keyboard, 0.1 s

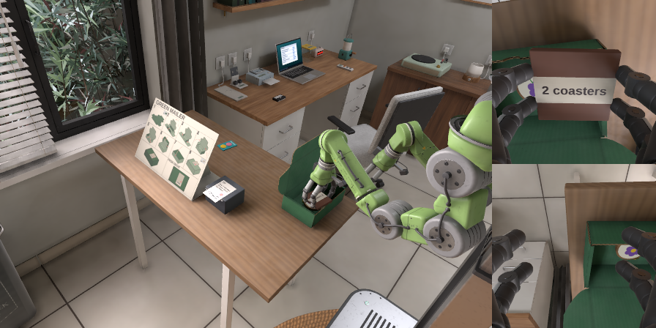R 545 798 1009, -22 96 20, -68 0 -74, 90, tips 19 -53 147, 18 53 147, -18 51 147, -18 -52 147. L 329 830 912, 0 100 -1, -79 0 -61, 75, tips 19 46 147, 18 -45 147, -18 -45 147, -18 46 147. Base. Camera 953, 4 60 80, 100 -7 0

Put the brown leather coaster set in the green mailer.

R> d9 f12 s5 k2 l2 x14 thumb 0 1 0 index 0 -3 -3 middle 0 -3 -4 ring 0 3 -4 L> d6 f2 w21 q2 x15
